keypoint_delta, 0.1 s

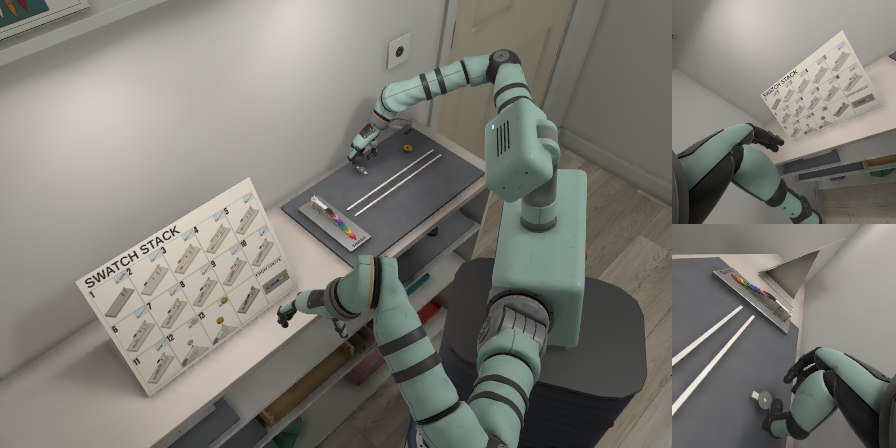R 79 1131 1249, 0 100 0, -88 1 -47, 14, tips 14 20 90, 14 59 91, 6 36 62. L -33 855 536, 0 100 0, 96 0 -29, 81, tips 13 10 103, 18 -89 104, 3 -90 105. Base. Camera 1184, 0 75 67, 100 0 0

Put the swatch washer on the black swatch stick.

R499510499t500500500i500500500m500500500 L500500500 B500500500
